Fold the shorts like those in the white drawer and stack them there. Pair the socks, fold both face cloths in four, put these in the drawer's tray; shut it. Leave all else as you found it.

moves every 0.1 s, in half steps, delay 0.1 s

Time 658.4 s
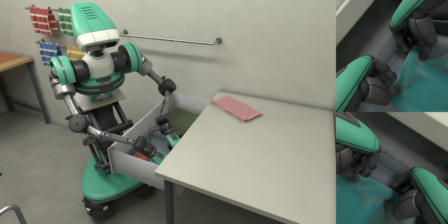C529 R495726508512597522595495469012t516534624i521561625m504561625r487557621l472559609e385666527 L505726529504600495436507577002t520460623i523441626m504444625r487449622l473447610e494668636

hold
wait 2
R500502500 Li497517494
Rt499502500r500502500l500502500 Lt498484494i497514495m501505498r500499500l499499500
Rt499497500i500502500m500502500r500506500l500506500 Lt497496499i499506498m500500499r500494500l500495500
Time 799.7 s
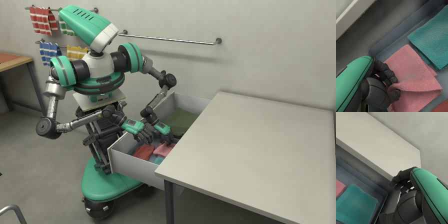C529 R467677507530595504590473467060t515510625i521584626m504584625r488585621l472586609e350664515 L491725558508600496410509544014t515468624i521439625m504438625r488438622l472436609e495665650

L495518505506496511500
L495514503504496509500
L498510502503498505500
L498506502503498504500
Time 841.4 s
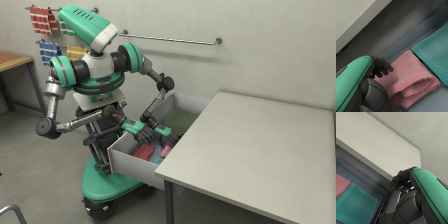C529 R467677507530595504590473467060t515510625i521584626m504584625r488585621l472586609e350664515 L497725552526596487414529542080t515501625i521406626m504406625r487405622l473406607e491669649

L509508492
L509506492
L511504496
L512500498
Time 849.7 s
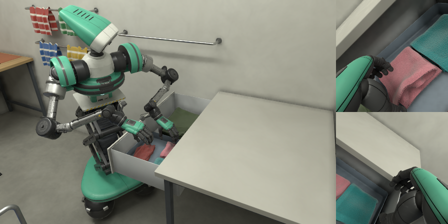C529 R467677507530595504590473467060t515510625i521584626m504584625r488585621l472586609e350664515 L495717559511599493418513556080t515501624i521406625m504406625r487406622l473406607e499658656

hold
L499502496497502496500
L498506492495504495500
L498512490495506495500
L498512488494508493500
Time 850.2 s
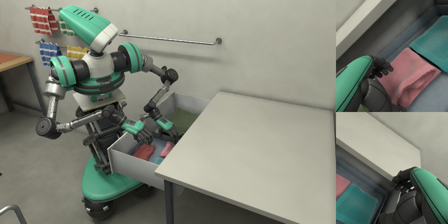C529 R467677507530595504590473467060t515510625i521584626m504584625r488585621l472586609e350664515 L495718558513599491419516556080t515501624i521406625m504406625r487406622l473406607e498659656

L497512486494510491500
L497514484492510491500
L497514484492510491500
L497514484492510491500
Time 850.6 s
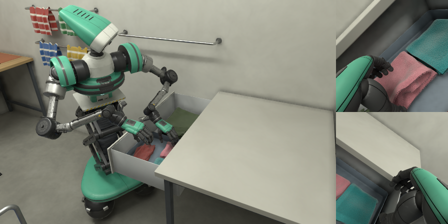C529 R467677507530595504590473467060t515510625i521584626m504584625r488585621l472586609e350664515 L495721555518597485425524561080t515501624i521406625m504406625r487406622l473406607e497661656

L497514486492510491500
L497514486494508493500
L498510488495506495500
L496508491495506495500
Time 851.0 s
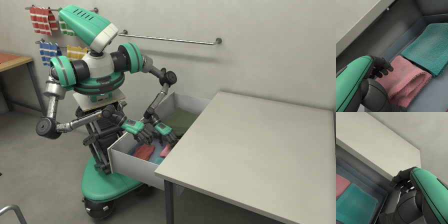C529 R467677507530595504590473467060t515510625i521584626m504584625r488585621l472586609e350664515 L494724552522595480430530565080t515501624i521406625m504406625r487406622l473406607e496662655

hold
hold
hold
hold
L500494500502506502500
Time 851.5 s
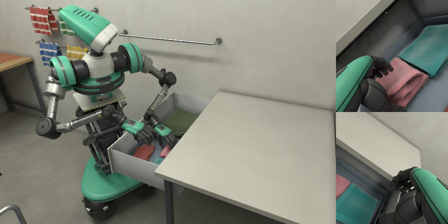C529 R467677507530595504590473467060t515510625i521584626m504584625r488585621l472586609e350664515 L494725550524594477432533566080t515501624i521406625m504406625r487406622l473406607e495663655

L500488500505514503500t500499500i500501500m500501500r500501500l500499500
L498484500508522507500
L498482502512528508500r500502500l500501500
L498484502512530508500t500494500i500504500m500502500
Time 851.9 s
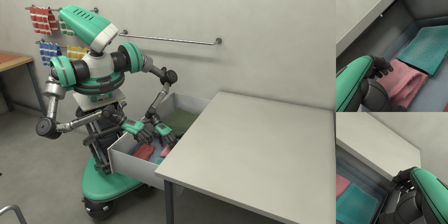C529 R467677507530595504590473467060t515510625i521584626m504584625r488585621l472586609e350664515 L493723550519596478438529573078t515500624i521406625m504407625r487406622l473405607e498659656

L498488500510530508500t500499500i500501500m500501500l499500500
L496492501510530508500i500501500
L496496501509530506500t500501500
L498498500509530504500l501501501
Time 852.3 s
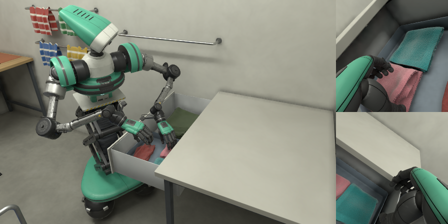C529 R467677507530595504590473467060t515510625i521584626m504584625r488585621l472586609e350664515 L492720551509598483457519588075t515498624i521408625m504408625r487407622l472406607e504650658

L498500500507532503500
L498500502506532501500l500501500
L498500502506532501500
L498502500509532502500
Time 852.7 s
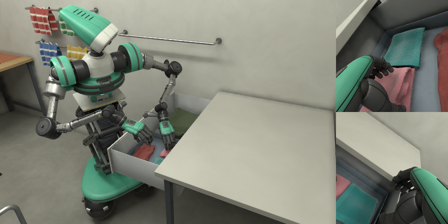C529 R467677507530595504590473467060t515510625i521584626m504584625r488585621l472586609e350664515 L492720551504599487479513597075t515498624i521408625m504408625r487407622l473409608e506645657

L500504498509532502500
L500504498507532503500
L498506500507530503500
L498506500506526501500
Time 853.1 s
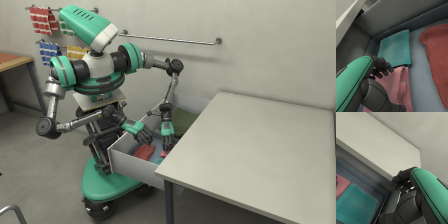C529 R467677507530595504590473467060t515510625i521584626m504584625r488585621l472586609e350664515 L491721551501600492502508600075t515498624i521408625m504408625r487407622l473410609e509641654

L498504500504520501500e509488484
hold
L500500500500504500500
hold
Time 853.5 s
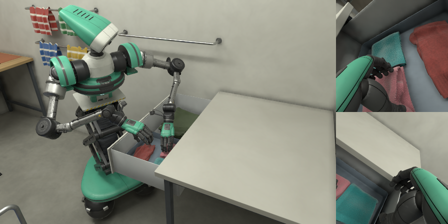C529 R467677507530595504590473467060t515510625i521584626m504584625r488585621l472586609e350664515 L491722551499600495513505599075t515498624i521408625m504408625r487407622l473410609e510640652

L500498500500500500500
hold
L498502500
L496506501
L496510503
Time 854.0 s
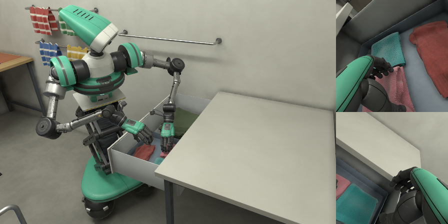C529 R467677507530595504590473467060t515510625i521584626m504584625r488585621l472586609e350664515 L491722551499600495514505599075t515498624i521408625m504408625r487407622l473410609e510640652

L496512503
L496514503
L496512503
L498512502
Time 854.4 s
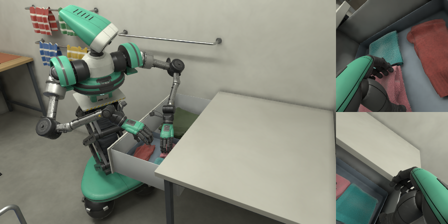C529 R467677507530595504590473467060t515510625i521584626m504584625r488585621l472586609e350664515 L490725551499600495514505599075t515498624i521408625m504408625r487407622l473410609e509641652

L500512502500502500500
L500512502
L502510500500500500500
L504512499
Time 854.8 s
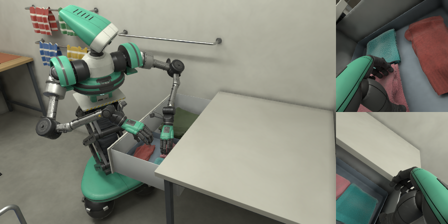C529 R467677507530595504590473467060t515510625i521584626m504584625r488585621l472586609e350664515 L490728552499600495515505599075t515498624i521409625m504408625r487407622l473410609e509642651

L504512501500498500500
L506510501
L506508501
hold
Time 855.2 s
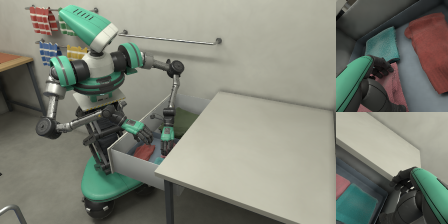C529 R467677507530595504590473467060t515510625i521584626m504584625r488585621l472586609e350664515 L491730552499600495514505599075t515498624i521409625m504408625r487407622l473410609e509643651

hold
hold
Li499499500
Lm499501501r501500500
Lt501501500
hold
L502504502
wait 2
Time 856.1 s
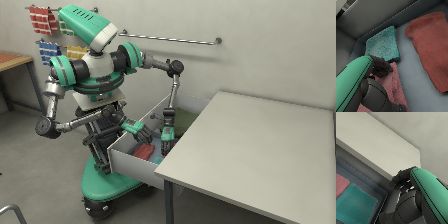C529 R467677507530595504590473467060t515510625i521584626m504584625r488585621l472586609e350664515 L491730552499600494514506599075t516498624i520408625m504408626r488407622l473410609e509643651

Lt500501500i501499500m500501500r499500500
hold
hold
Lt499500500
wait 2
L501504504
L501506504498500500500
L501506504496500501500
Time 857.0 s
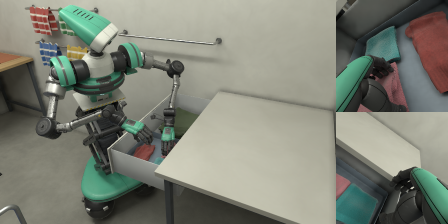C529 R467677507530595504590473467060t515510625i521584626m504584625r488585621l472586609e350664515 L492730552499600494514506599075t515498624i521408625m504408625r487408622l473410609e509643651

L501506504i500500501
L501506504498498500500
L501506506496498501500
hold
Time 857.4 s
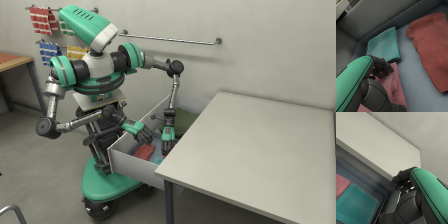C529 R467677507530595504590473467060t515510625i521584626m504584625r488585621l472586609e350664515 L492730552499600490513510599075t514498624i521408626m504408625r487407622l473410609e509643652

Lt500499500i500497499r500502500l499498499
Lt501493501i500501500m500502500r500504500l499500500
L500506502t501487500i500504500m500504500
Lt501487500i500505501r500503500
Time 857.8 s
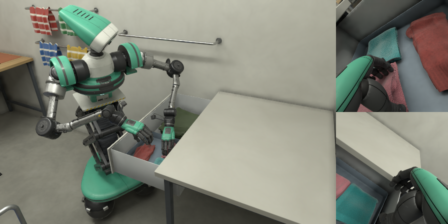C529 R467677507530595504590473467060t515510625i521584626m504584625r488585621l472586609e350664515 L492730552499599490513510599072t515495625i521408626m504408625r487410622l473412609e508643653

Lt501491500i500504500m500504500r500503500l500499500
L500504502t500496500i500504500m500506500r500505500l500502500
Lt500499500r500506500l500503499
Lt500501500m500505500r500505500l500504499
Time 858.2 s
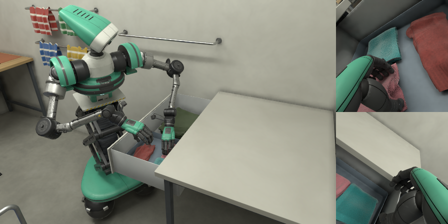C529 R467677507530595504590473467060t515510625i521584626m504584625r488585621l472586609e350664515 L492730552499599490513510599058t515486625i521412626m504412625r487414622l473414610e508643653

Lm500504500r500504500
Lr500503500l499501500
Lt500501500
Lt500502500r500502500l500501500
Li500500499m500502500r500501500
Lt500505500i500499499m500501500r500497500l500497501
Lt500507500i500498500m500498500r500494500l500493500
Lt500507500i500498500r500493500l501496500
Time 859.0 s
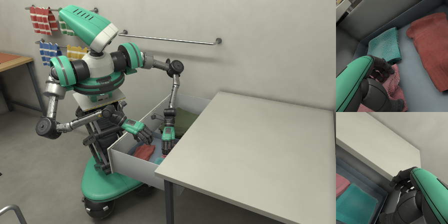C529 R467677507530595504590473467060t515510625i521584626m504584625r488585621l472586609e350664515 L492730552499599489513511599058t515487625i521414625m504414625r487418622l473416609e508643653

Lt500507500i500498500m500498500r500494500l501499500
Lr500496500l500499500
Lt500508499i500495500m500495500r500494500l499496499
Lt500508499r500494500l499495498
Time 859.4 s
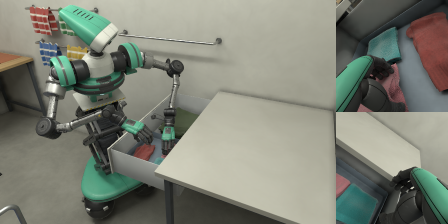C529 R467677507530595504590473467060t515510625i521584626m504584625r488585621l472586609e350664515 L492730552499599490513510599067t515494625i521412625m504412625r487411622l473411609e508643653

Lt500507499i500495500m500496500
Lt501505500r500499500
Lt501506500i499495500m500496501r500499500l499495498
Lt501506500m500495501l499495498
L500504502500502500500t501508499i499494499m499493500r500497500l499493497
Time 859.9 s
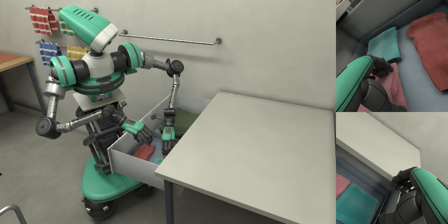C529 R467677507530595504590473467060t515510625i521584626m504584625r488585621l472586609e350664515 L492730552499599490513510599078t515500624i521406626m504407625r487406622l473409609e508643653

L501504504500504500500t501507499i500495499m499494500
L501504506500504502500t500508499i500494499m500492500r500496500l499494497
L501504506500504502500t500507499
L503504505502506500500t500507499i501495500m500493500r500497500l499494497
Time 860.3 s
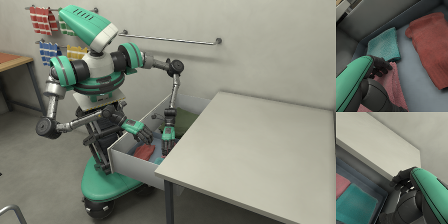C529 R467677507530595504590473467060t515510625i521584626m504584625r488585621l472586609e350664515 L492731553498599490515511598090t516506624i520400625m503401625r487403622l473405607e509642653

L503504505502506500500
L503504505t499505498i501496499m500494499r500496500l499494497
L503504505500504500500t499502499i501498500
L503502505502506500500t499503499i501497499m500494499r500496500l500495497
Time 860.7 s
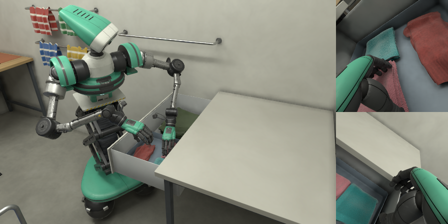C529 R467677507530595504590473467060t515510625i521584626m504584625r488585621l472586609e350664515 L493731554498599490518510598096t516513623i521395624m504396625r487399622l472402606e509641652

L503502504502506500500t499502499i500499499
L501504504t499500499i500500499m500497500
L500502502500502502500t500495502i500502501m500500501r501501500l499498499
Lt500483505i500507502m500507501r500505500l499500500
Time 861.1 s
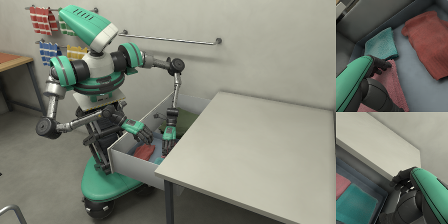C529 R467677507530595504590473467060t515510625i521584626m504584625r488585621l472586609e350664515 L493731555498600490522510597096t515516621i521394624m504391625r487395622l473400605e510640652

Lt500477506i500512503m500510501r500506500l499501501
Lt500486503i500509502r500505500
L498504500502500500500t500496501i500504501m500504500r500504500l500501500
Lt501503499i499500500r500503500
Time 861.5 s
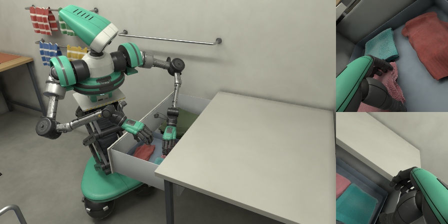C529 R467677507530595504590473467060t515510625i521584626m504584625r488585621l472586609e350664515 L493731554497599490522510597081t514497627i521402626m504399625r487401622l472402606e510639652

L498504502t500505499i500499500
Lt500505499i500498500
Lt500505499
Lt500504499i500498499m500500501l500500501
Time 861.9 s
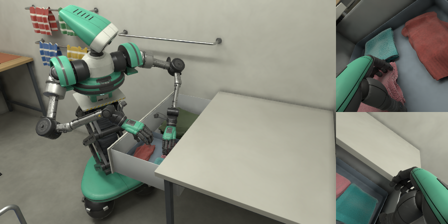C529 R467677507530595504590473467060t515510625i521584626m504584625r488585621l472586609e350664515 L493731554498599490522510597085t515501626i521402626m504399625r487403622l473403606e510640652

Lt500503499
Lt500502499
L500500500500500500500t500502500r500501500
L500498500m500501500
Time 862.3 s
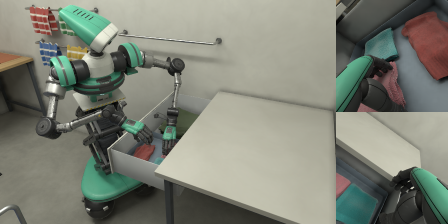C529 R467677507530595504590473467060t515510625i521584626m504584625r488585621l472586609e350664515 L493731554498599490522510597090t515505625i521400626m504399626r487403622l473403606e510640652

L498494500502500500500r500502500
L498488500
L500482500r500501500
L500478500t500501500r500499500
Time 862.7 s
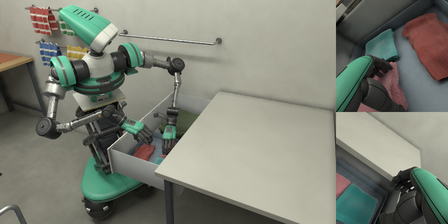C529 R467677507530595504590473467060t515510625i521584626m504584625r488585621l472586609e350664515 L493729555498600490522510597091t515506625i521400626m504399626r487405622l473403606e510639653

L500476500500496500500t500502500i500499500m500499500r500496500l499497499
L500476498502490500500t500502500i500498500r500493500l499495498
L500476498504486499500i500499500r500495500
L501476496502484500500
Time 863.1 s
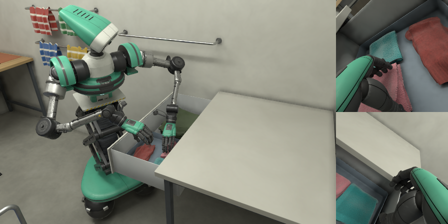C529 R467677507530595504590473467060t515510625i521584626m504584625r488585621l472586609e350664515 L493725554498600491519509598094t515508624i521398625m504399626r487401622l472400605e510637654

L501476494502482500500t500499500i500501500r500501500l501500500
L498478492502482500500t500496501i500501501r500504500l500503501
L500478492502482500500t500499500r500501500l500501500
L500480492502484500500t500498500r500502500l500501501
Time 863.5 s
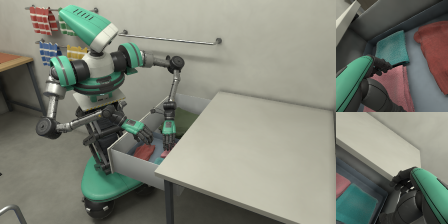C529 R467677507530595504590473467060t515510625i521584626m504584625r488585621l472586609e350664515 L493720553500600493506507600093t515506625i521399626m504398626r487400622l473401605e510637656

L503482493502488500500t500490502i500505501m500502500r500499500l500498500
L501490496502492500500t501480502i500509501m500505500
Lt501474501i500511501m501507500
Li500506500
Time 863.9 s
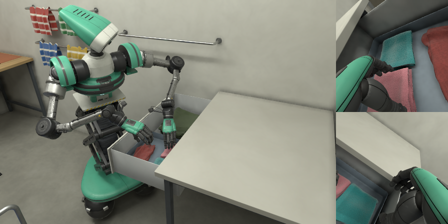C529 R467677507530595504590473467060t515510625i521584626m504584625r488585621l472586609e350664515 L494716552500600494497506600070t515492627i521411628m504402626r487400622l473401605e510638656

Lt499519498i500486497m500498500
Li500485497
Lt500518498i500484497m500501500r500501500l500502501
L498500500500496500500t500498498i501495497m500509499r500507500l500506503
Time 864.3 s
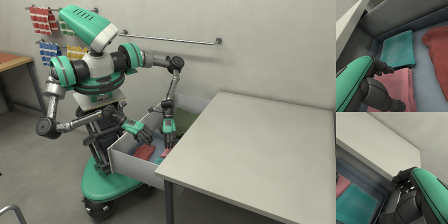C529 R467677507530595504590473467060t515510625i521584626m504584625r488585621l472586609e350664515 L494716552500600494497506600079t515498626i520407628m504402626r487400622l473402606e510638656

L500498500498488498500t500492499i501503498m500511500r500512500l500511503
L500496500498480498500t500491499i500508499m500510500r500512500
L502492500498474498500t500496500i500510500m500505500r500505500l500503501
L502490500496470499500t500496500i500505500m500503500r500504500l500501500
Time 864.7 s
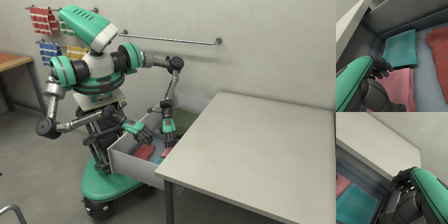C529 R467677507530595504590473467060t515510625i521584626m504584625r488585621l472586609e350664515 L494716552501600493489507599069t515495624i521408625m504413625r487411622l473413609e509639656

L502486500496470499500i500504500
L504482499495470497500i500499500
L506478499495470497500t500489500i500505500m500503500
L506478499496468499500t500499500i500502500m500500499
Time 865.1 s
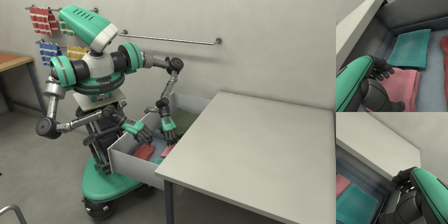C529 R467677507530595504590473467060t515510625i521584626m504584625r488585621l472586609e350664515 L495713552505599490465511593061t515491624i521413626m504416625r488415622l473414609e508641657

L506478499498468498500t500502500m500499500
L505476497498470498500
L506474499498470498500t500499500i500501500m500501501r500501500l499502500
L508470498495470497500i500501500m500501500r500503500e501508485
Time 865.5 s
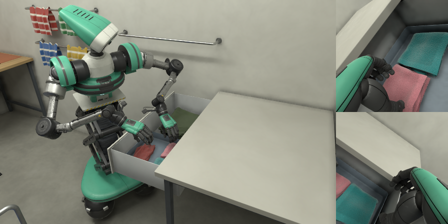C529 R467677507530595504590473467060t515510625i521584626m504584625r488585621l472586609e350664515 L496708551507599489444513582059t515490624i521416626m504415625r488415622l473414609e507644655

L510466498495470495500t501486499i500506500m500504500r500506500l500505500e503506483
L512458498494472493500t500498500i500502500r500503500
L514452499494472493500t500498500i500505500m500505500r500504500l500504500
L518448500494470493500t499500500i500505500m500505500r500505500l500504500
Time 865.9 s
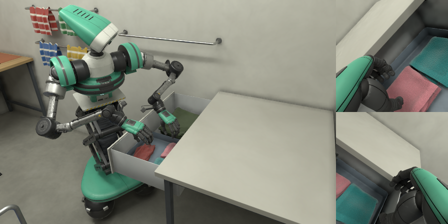C529 R467677507530595504590473467060t515510625i521584626m504584625r488585621l472586609e350664515 L498701551512598488430518569047t516482624i521420626m504419626r488420622l473418609e508645653

L520448500494470493500t500497500i500505500m500505500r500505500l500504500
L524450499494478491500t500496500i500506500m500505500r500505500l500506500
L524452497494488489500t500495500i500506500m500505500r500505500l500506500
L528456498493494487500i500506500m500505500r500505500l500506500
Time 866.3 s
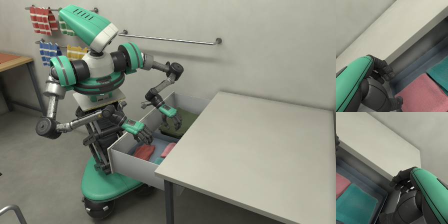C529 R467677507530595504590473467060t515510625i521584626m504584625r488585621l472586609e350664515 L503690551520597486419525553041t515481624i521425626m504425626r488425622l473424609e508646649

L533458501493498485500t500495500i500506500m500505500r500505500l500505500
L533464501493500487500i500506500m500505500r500505500l500505500
L527472501494500491500t500496500m500505500r500505500
L516484499497500495500t500496500m500504500
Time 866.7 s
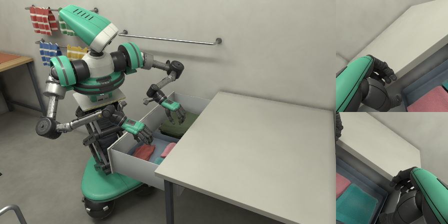C529 R467677507530595504590473467060t515510625i521584626m504584625r488585621l472586609e350664515 L511680551530593481420536549027t515475624i521434626m504432626r488432622l473432609e509642652

Lt500497499i500503499m500501499
L500498500t501488497i500507498m500504499
Lt500498500i500499500m500501500
Lt500494499i500502500m500502500
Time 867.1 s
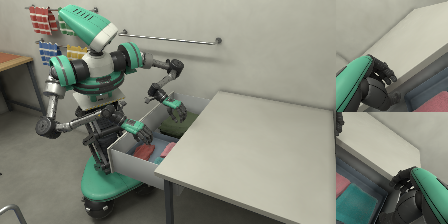C529 R467677507530595504590473467060t515510625i521584626m504584625r488585621l472586609e350664515 L512679550532593480421537548018t516470623i521438625m504435625r488435622l473433609e509642652

Lt499504502i500496501m500499501 B498497505
Lm500499500 B495491517
B490482533
B486473547
